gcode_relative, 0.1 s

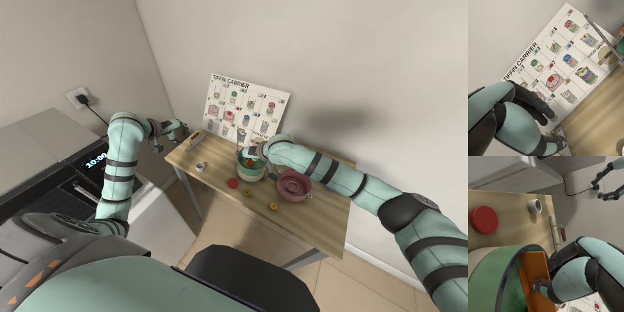R 489 109 111, 49 2 -87, 0 100 2, 0, tips 14 35 104, 18 45 105, 4 43 105. L 433 368 190, 30 -6 -95, -93 20 -31, 25, tips 13 -20 104, 17 -58 105, 3 -58 105. Base. Head 20 47. Camera 84 29 592, 61 23 -75, 34 -94 -1

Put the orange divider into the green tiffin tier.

T1 G91 G1 X0.3 Y-0.4 Z-2.3
T2 G91 G1 X0.0 Y0.0 Z0.0 A0.0 B0.0 C0.0 S25.8
